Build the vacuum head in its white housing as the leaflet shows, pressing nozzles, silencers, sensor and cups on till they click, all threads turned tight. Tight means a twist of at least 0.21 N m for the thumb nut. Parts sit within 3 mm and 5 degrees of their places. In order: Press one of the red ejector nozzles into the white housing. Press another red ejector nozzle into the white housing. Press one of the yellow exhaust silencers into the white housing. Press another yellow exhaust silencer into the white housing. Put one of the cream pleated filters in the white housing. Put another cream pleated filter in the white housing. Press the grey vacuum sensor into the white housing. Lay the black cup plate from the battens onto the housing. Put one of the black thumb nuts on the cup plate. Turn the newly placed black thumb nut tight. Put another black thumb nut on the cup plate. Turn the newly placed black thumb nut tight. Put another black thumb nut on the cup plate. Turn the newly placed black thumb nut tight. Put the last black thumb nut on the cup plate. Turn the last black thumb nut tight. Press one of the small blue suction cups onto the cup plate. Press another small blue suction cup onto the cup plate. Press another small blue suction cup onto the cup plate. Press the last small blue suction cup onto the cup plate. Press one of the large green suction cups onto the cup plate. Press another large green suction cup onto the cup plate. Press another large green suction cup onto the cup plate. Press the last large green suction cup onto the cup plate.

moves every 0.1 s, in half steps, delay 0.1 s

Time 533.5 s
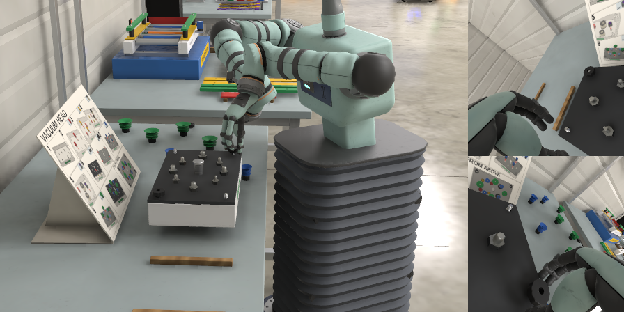C521 R498656662500600500447500585041t512513604i520567606m506567606e493590710 L499632609500600500547500588038t513486605i520435606m505436605e572586587

hold
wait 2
R500496503500456500500
R500496503500410500500
R502496504500394500500e473476532
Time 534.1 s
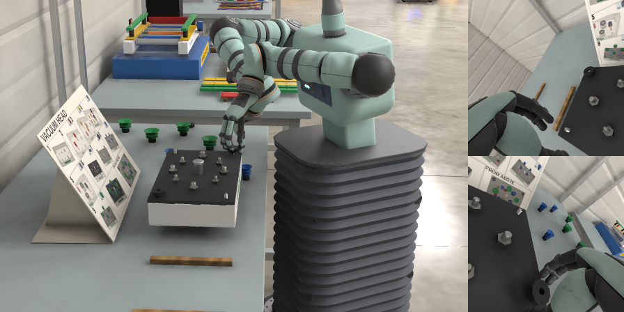C521 R498656662500600500422500563041t512513604i520567606m506567606e492586712 L499632609500600500547500588038t513486605i520435606m505436605e572586587

R505496504500400500500
R510494500498440499500t500499500
R517494501498480499500
R519494515
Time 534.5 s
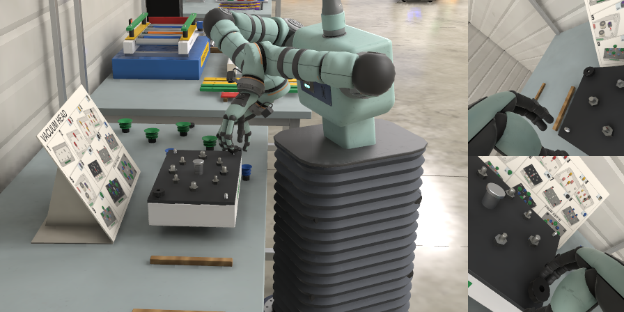C521 R500655662500600500402500519042t512512604i520567606m506567606e488583716 L499632609500600500547500588038t513486605i520435606m505436605e572586587

R518496529
R519498527i500497499
R521498519i499495499
R524498508i499493499
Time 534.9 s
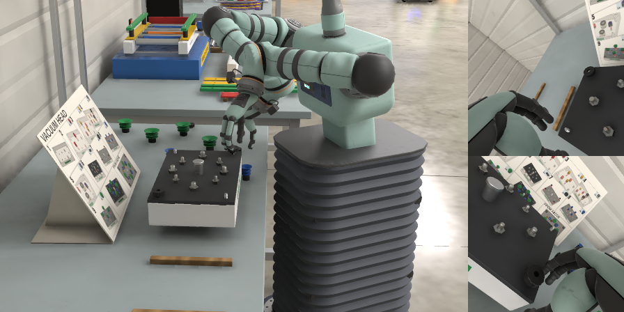C521 R503655667500600500402500519044t512512604i521571605m506567606e488582718 L499632609500600500547500588038t513486605i520435606m505436605e572586587

R526498500i499492500
R525496491
R519496482i500492500
R510498470
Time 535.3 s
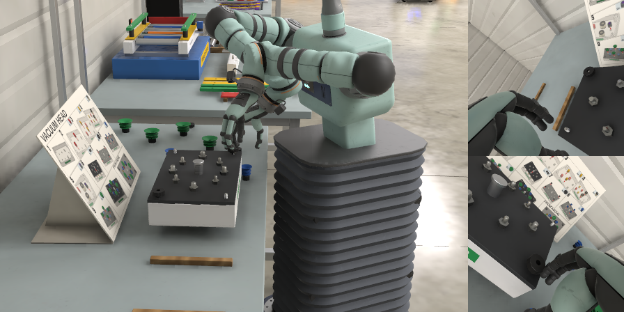C521 R508655665500600500402500520041t512512604i518564605m506567606e491582715 L500632609500600500547500588038t513486605i520435606m505436605e572586587

R501498463
R492500464i502501500
R486500466i502503500m501502500
R478500476i501504500m501506501
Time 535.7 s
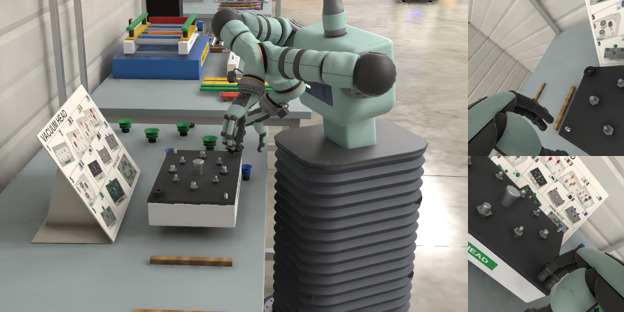C521 R508655658500600500402500520037t512512604i520562605m505560604e494583711 L500632609500600500547500588038t513486605i520435606m505436605e572586587

R474500488m501509501
R476502499i500503500m501510502
R477502507m501511502
R479500517m500512502
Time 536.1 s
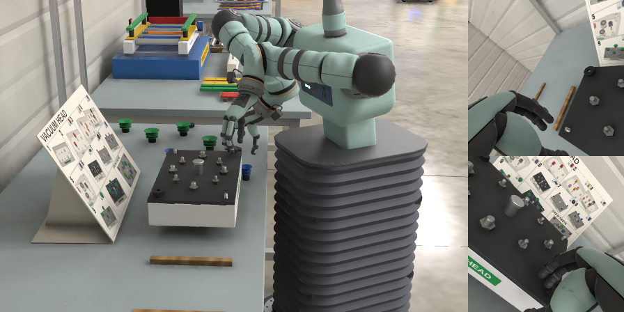C521 R503655655500600500402500519040t512512604i520566605m506564604e493584712 L499632609500600500547500588038t513486605i520435606m505436605e572586587

R483498522m500510501
R491498531m499507501e478506519
R501498538m499502501
R508498539m499496500
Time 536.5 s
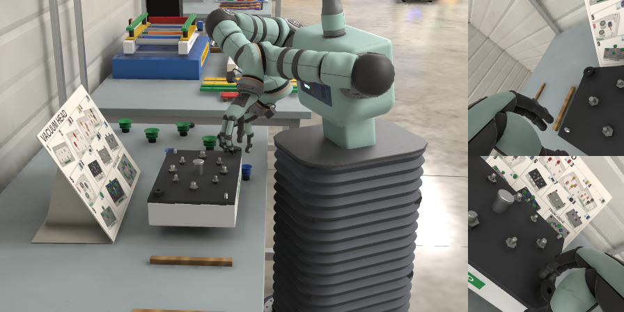C521 R501655661500600499402500519046t512512604i521567605m506574606e489584716 L499632609500600500547500588038t513486605i520435606m505436605e572586587

R513498535m499494499
R519498527i499497500m500494499
R524498518i498495500
R524496508i498493500
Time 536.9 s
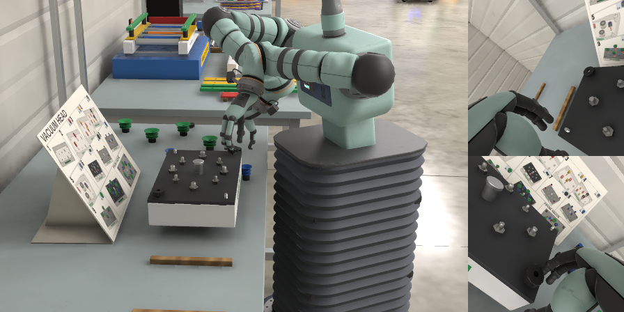C521 R504656667500600500402500519045t512512604i520571605m505567605e488582717 L499632609500600500547500588038t513486605i520435606m505436605e572586587

R524496498i499492500
R523498490i500492500
R518498483i501492500
R512498471i501494500
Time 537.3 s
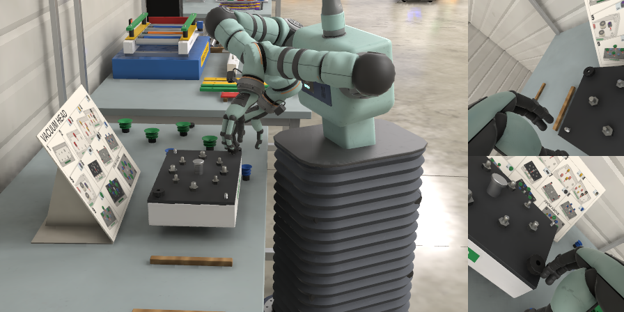C521 R508655666500600500402500520041t512512604i518564605m506567605e490583715 L500632609500600500547500588038t513486605i520435606m505436605e572586587

R502498461
R492498461i502502500
R486498466i502504500
R480500477i501504500m501506502
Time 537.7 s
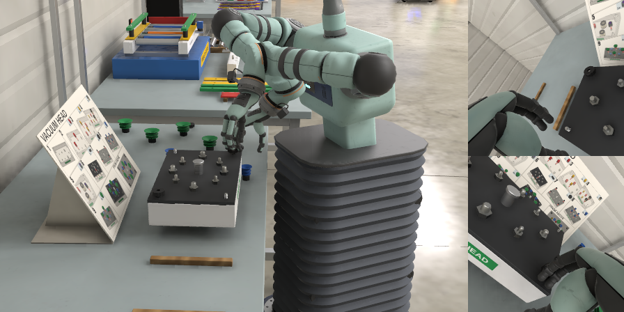C521 R508655657500600501402500520037t512512604i520563605m505561604e494583711 L500632609500600500547500588038t513486605i520435606m505436605e572586587

R477502487m501508502
R476502499i500502500m501510502
R475502506m501512502
R478500516m500513503
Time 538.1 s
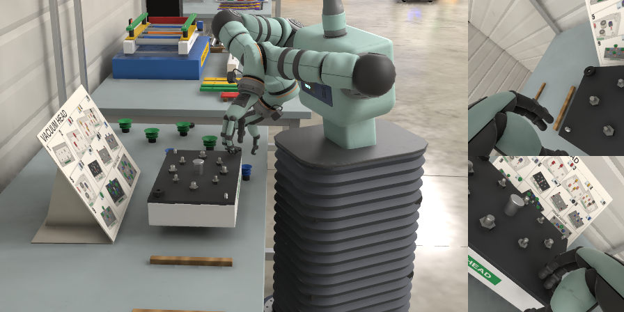C521 R503655655500600500402500519039t512512604i520566605m506562604e493584712 L500632608500600500547500588038t513486605i520435606m505436605e572586587

R482500524m500512502
R491498531m499507501
R498496536e481502518
R492498527m499496499
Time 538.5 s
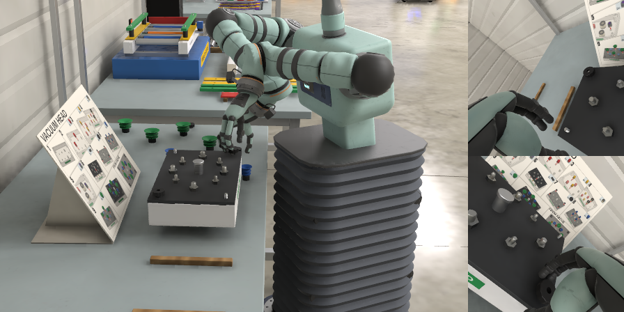C521 R500656661500600500402500519046t512512604i520567605m506574606e489583716 L499632609500600500547500588038t513486605i520435606m505436605e572585587

R485500513m499493499
R488500503
hold
R500498503
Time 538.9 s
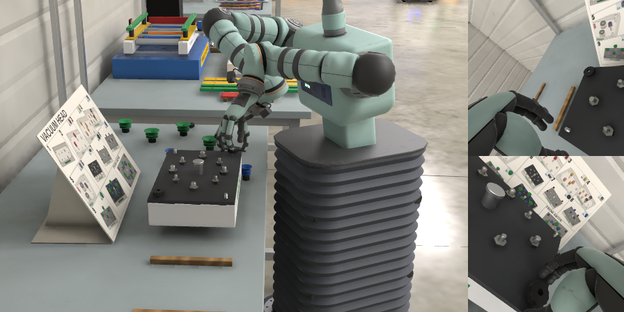C521 R498656662500600500402500520043t512512604i520567605m505567605e487584717 L499632609500600500547500588038t513486605i520435606m505436605e572585587

hold
hold
hold
R512496501
R522494501
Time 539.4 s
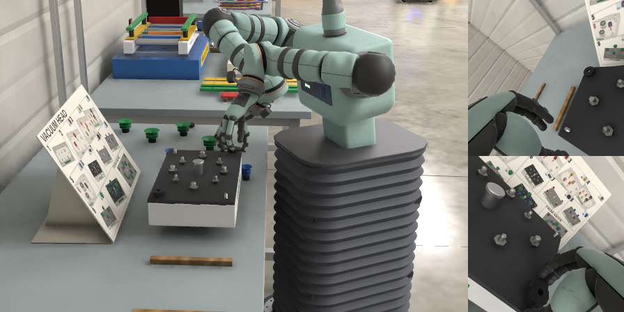C521 R498656662500600500402500520042t512512604i520567605m505567605e488583717 L499632609500600500547500588038t513486605i520435606m505436605e572585587

R520494513
R518496526
R519498527
R523498520i498495500
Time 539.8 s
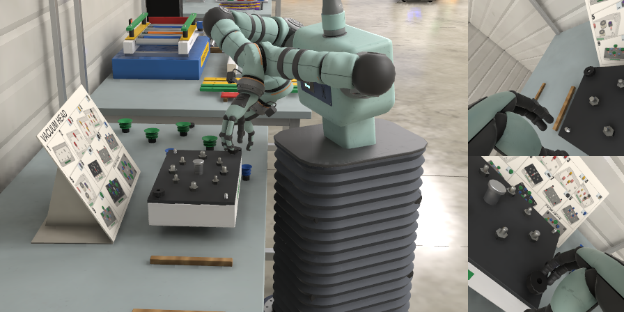C521 R502656665500600500402500520044t512512604i521571605m505567605e488582718 L499632609500600500547500588038t513486605i520435606m505436605e572585587

R525498507i498494500
R527498498i499493500
R522498491i500492500
R518498483i501492500
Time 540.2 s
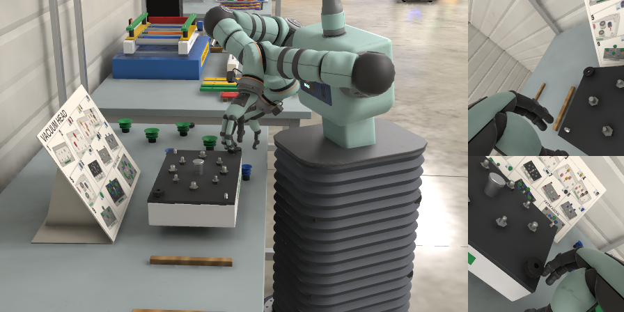C521 R507656667500600500402500520044t512512604i518569605m505567605e490582715 L499632609500600500547500588038t513486605i520435606m505436605e572585587

R511498473i501493500
R502498464i502497500
R494498462i502501500
R487498465i502503500m501501500
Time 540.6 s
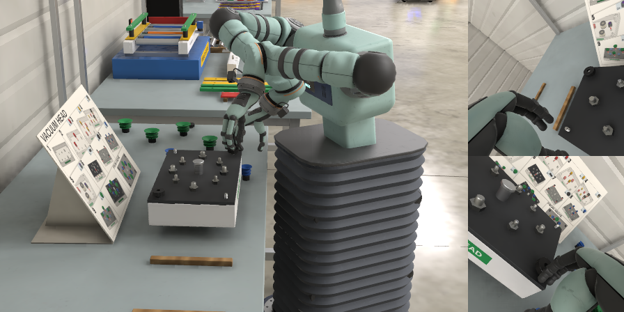C521 R509656661500600501402500520038t512512604i519561605m504564605e494583711 L500632609500600500547500588038t513486605i520435606m505436605e572585587

R480500474i501504500m501505501e502512494
R477502487i500504500m502507502e496512499
R476502499m502509502e488512506
R475500506m502511503
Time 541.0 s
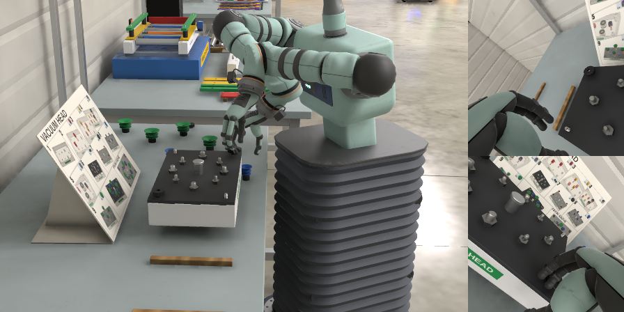C521 R505655655500600500402500520038t512512604i520565605m505560604e494584711 L500632609500600500547500588038t513486605i520435606m505436605e572586587

R478500516m501512503
R481500521m500511502
R490500530
R499498537m498502500
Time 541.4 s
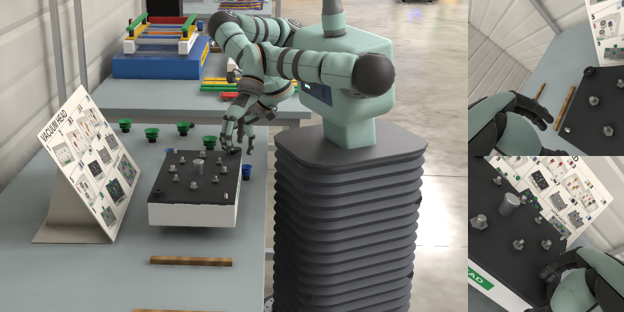C521 R501656658500600500402500519044t512512604i520566605m507572606e490584714 L499632609500600500547500588038t513486605i520435606m505436605e572586587

R508496539m499496499
R512496537m499494499
R518498529
R522498517i499496500
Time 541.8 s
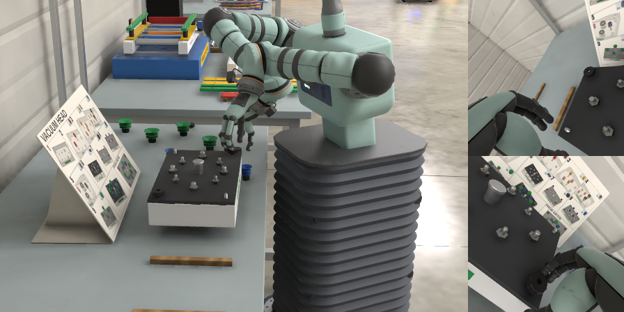C521 R502656665500600499402500519045t512512604i521570605m506568605e487583718 L499632609500600500547500588038t513486605i520435606m505436605e572586587

R524498508i499495500
R526498500i499494500
R523498493i500493500
R519498485i500492500
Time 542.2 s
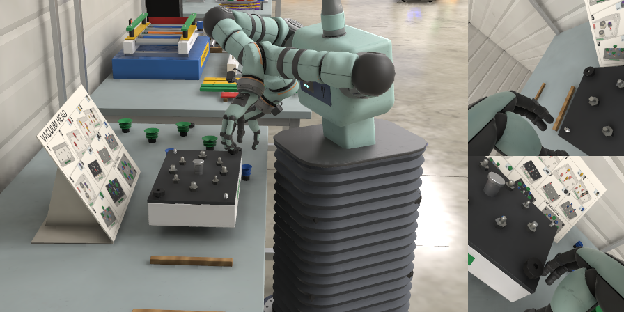C521 R506656667500600500402500520044t512512604i519570605m505567605e490582715 L499632609500600500547500588038t513486605i520435606m505436605e572586587

R514498473i501492500
R508498466i503494500
R511498476i502500500
R514498495i502503500
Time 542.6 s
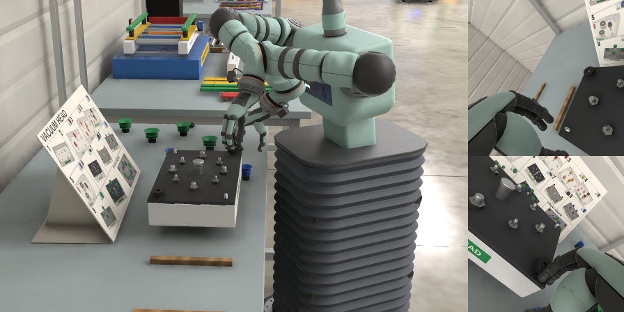C521 R509656661500600500402500520039t512512604i519561605m505566605e494583712 L500632609500600500547500588038t513486605i520435606m505436605e572586587

R505498529i500505500
R487496556e464500533
R466496547
R450498519
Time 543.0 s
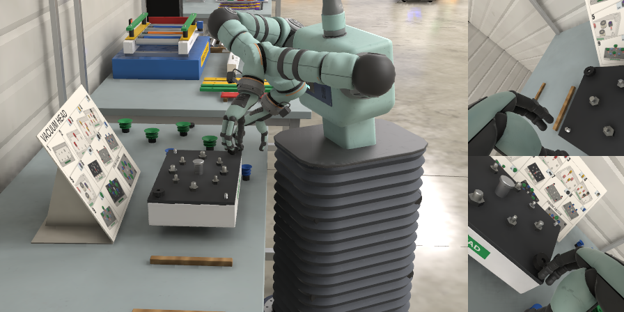C521 R508656668500600499402500519042t512512604i520566605m505567605e488583717 L499632609500600500547500588038t513486605i520435606m505436605e572586587

R449500481
R459500458
R479498469
R493496490
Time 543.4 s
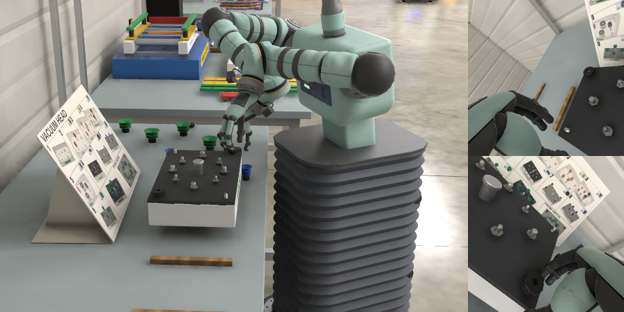C521 R498657663501600500402501520042t512512604i520566605m505567605e487584717 L499632609500600500547500588038t513486605i520435606m505436605e572586587

hold
R502496504499500502500
hold
R513498500
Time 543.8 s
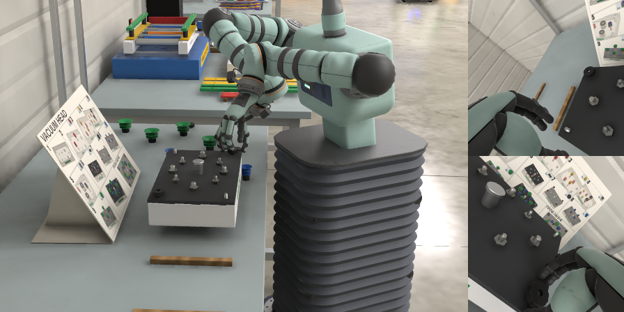C521 R498656663500600500402500520042t512512604i520566605m505567605e488583717 L499632609500600500547500588038t513486605i520435606m505436605e572586587

R522496501
R522496514
R516496528
R518496529m500499500
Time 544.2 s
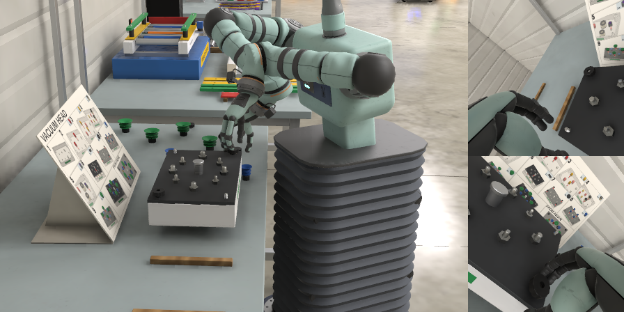C521 R501656664500600500402500520044t512512604i521571605m505567605e488582717 L499632609500600500547500588038t513486605i520435606m505436605e572586587

R523498520i499495500
R524498508i499494500
R524498501i499493500
R520498507
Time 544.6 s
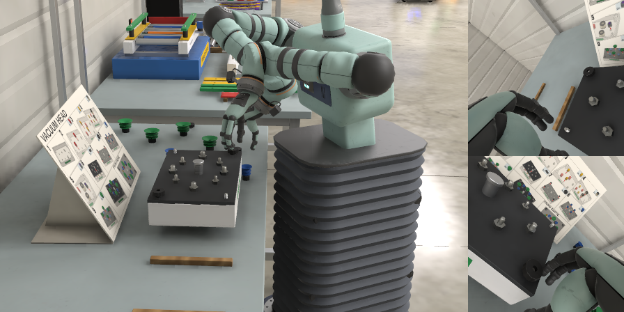C521 R505656667500600500402500520044t512512604i519570605m505567605e489582716 L499632609500600500547500588038t513486605i520435606m505436605e572586587

R511496516i501493499e494504505
R483496515e482506517
R459498504i501501500
R456500479i500503501
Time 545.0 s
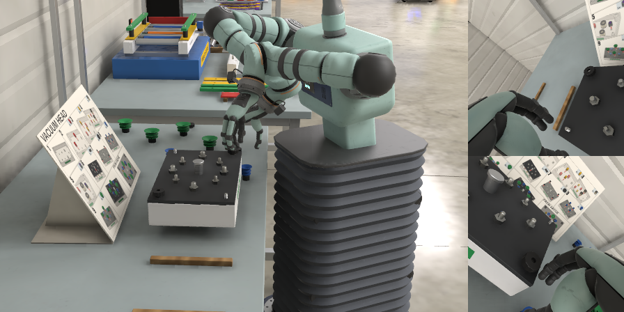C521 R504656669500600500402500520040t512512604i520563605m505567605e486583719 L500632609500600500547500588038t513486605i520435606m505436605e572586587

R463500459
R482498468i500502500
hold
hold
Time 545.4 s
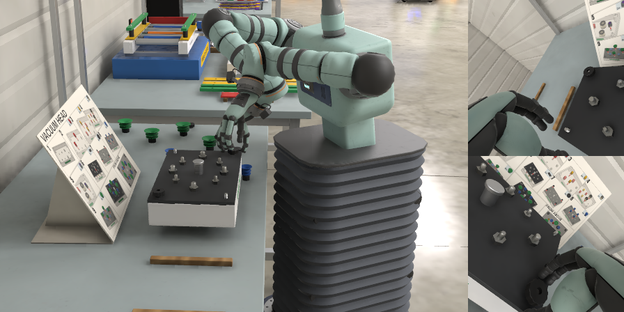C521 R498657662500600500402500520042t512512604i520566605m505567605e488584717 L499632609500600500547500588038t513486605i520435606m505436605e572586587

hold
hold
hold
Rt500501500
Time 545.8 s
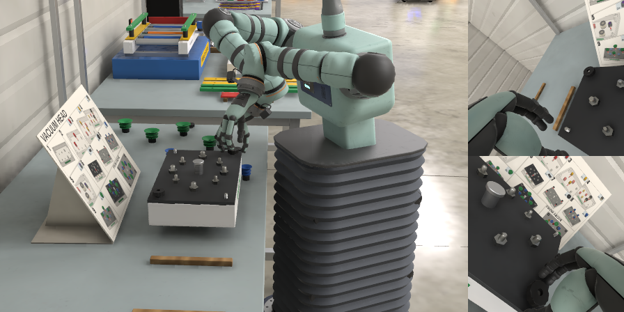C521 R498657663500600500402500520042t512512604i520567605m505567605e487584717 L499632609500600500547500588038t513486605i520435606m505436605e572586587

R502498501500492500500t501510499i499495500m500495499
R499498502500458500500t500502500i500498500m500498500
R499498504500420500500t501507499i500496499m500496499e465494546
R501496506500402500500t500499500i500499500m500499500
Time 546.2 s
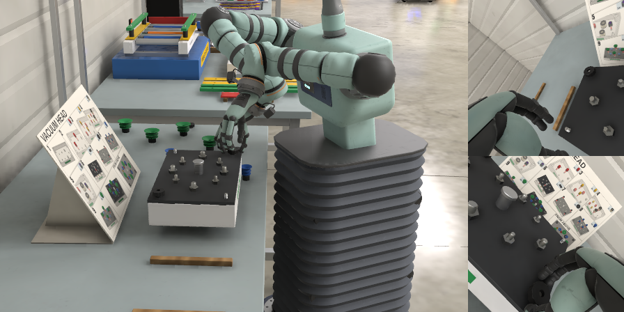C521 R498657662500600500401500488034t513517604i520563605m505564605e484582722 L500632609500600500547500588038t513486605i520435606m505436605e572586587

R502498504498400499500
R500498503498400499500e447522578
R502498501498400499500
R500498503500400497500
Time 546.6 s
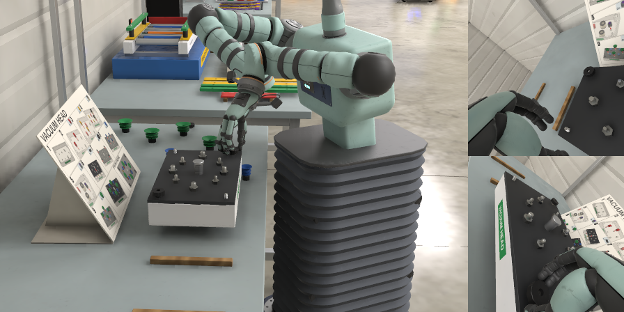C521 R498657662500600500437500423034t513516604i520563605m505563605e473585738 L499633609500600500547500588038t513486605i520435606m505436605e572586587

R500496503501398498500
R502496504500398500500
R500496503498406499500
R497496500497444498500
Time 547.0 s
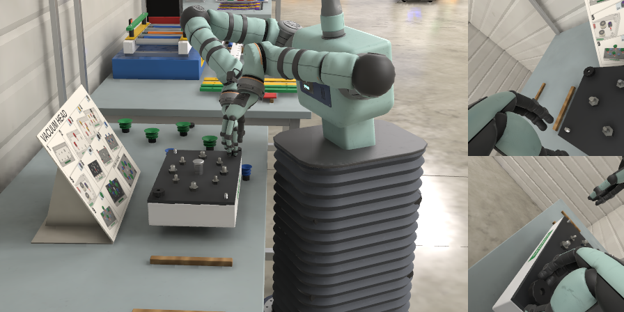C521 R498657663499600501507501400034t513516604i520563605m505563605e469586749 L499632609500600500547500588038t513486605i520435606m505436605e572586587

R498494499497482498500
hold
Rt500502500i500498500m500498500
Rt500507500i500492500m500492500
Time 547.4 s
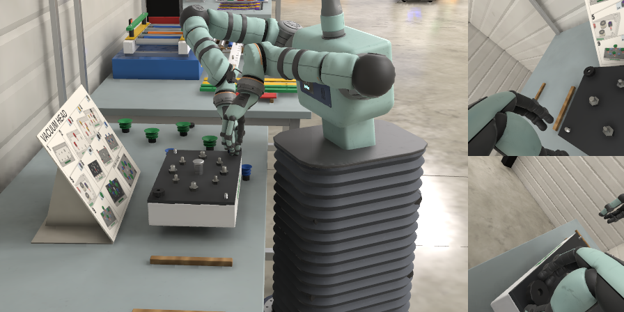C521 R498657662500600500515500401033t513516604i520563605m505563605e469587750 L499632609500600500547500588038t513486605i520435606m505436605e572586587

Rt500503500i500496500m500497500
Rt500509499i500496499m500496499
Rt501519495i499492498m500493497
Rt502520494i499491497m500492497
R502498501500504500500t501515496i499494499m500495499
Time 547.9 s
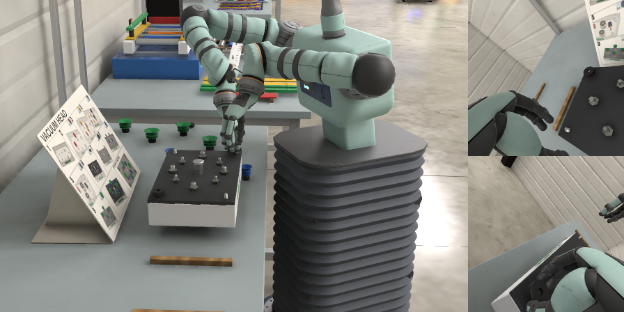C521 R498657663500600500515500401022t513522604i520557605m506557604e469587750 L499632609500600500547500588038t513486605i520435606m505436605e572586587

R502498501500528500500t501517495i499492498m499493498
R502498501500552500500t502521493i499491497m499492497
R502498501500564500500t502524491i499489496m499490496
R500496500500566500500t503527489i498487496m500488495
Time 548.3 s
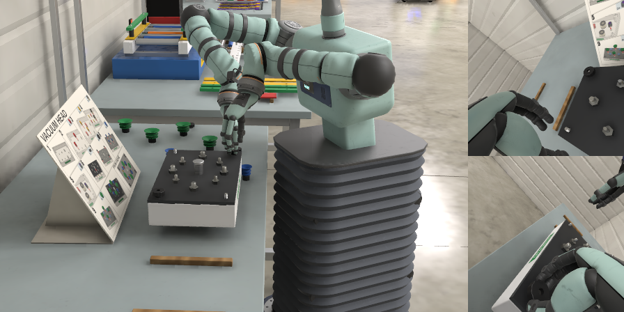C521 R498657663500600501482501402021t513523604i520557604m505557604e470586747 L500632609500600500547500588038t513486605i520435606m505436605e572586587

R500496500499562502500t503529487i498486496m500487495
R500496500499556502500
R500496500500552500500
R499498502500552500500t504529487
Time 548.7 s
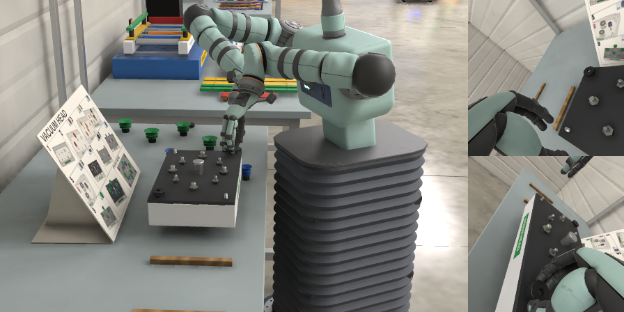C521 R498657662501600500442500419021t512523604i520556605m505557604e473584739 L500632609500600500547500588038t513486605i520435606m505436605e572586587

R499496502499554502500e521494460
R499496502502554501500
R499498502502552501500
R500498503500552500500t507530487i498488496
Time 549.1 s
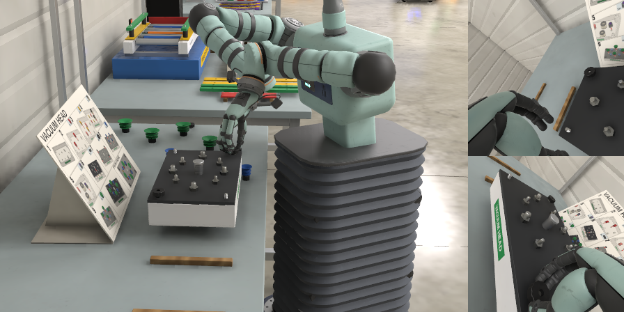C521 R498657662500600500415500448020t510523604i521555605m506557604e478582730 L500632609500600500547500588038t513486605i520435606m505436605e572585587

R499496504500554500500
R498496503502554501500
R500496503502552501500
R499496504500548500500e518512471
